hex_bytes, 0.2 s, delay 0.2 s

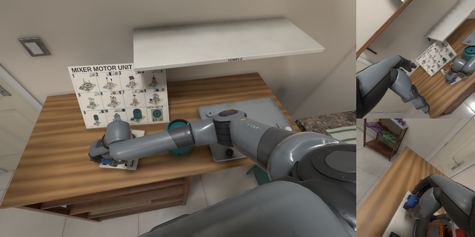R -300 644 264, -1 100 1, -100 -1 5, 43, tips 17 16 124, 26 76 125, 6 75 125, -13 42 61. L -423 108 137, -1 100 0, -1 0 -100, 96, tips 17 13 122, 29 -106 123, 6 -107 125, -18 -107 121. Base. Head -20 54. Camera 1590, 0 80 59, 100 0 0

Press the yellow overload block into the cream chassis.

8008008008008008009548008008008008008008008008008017F8813800800800800800800000800800800800800800800800800800800800800800800800800
